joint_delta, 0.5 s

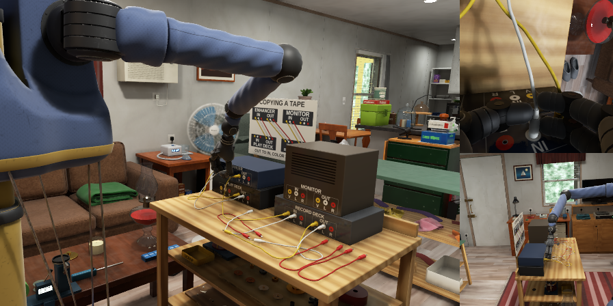R joints 87 25 -111 89 -42 -4 75, 873 28 918, 22 38 -90, 17 89 41, 5, tips 0 -15 158, 15 10 159, -15 14 159. Torso joints 837. Base. Camera -414 -1041 1319, 77 61 -18, 62 -78 3

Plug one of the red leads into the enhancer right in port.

R500501501501500501501518t500493501i500512501m500507501
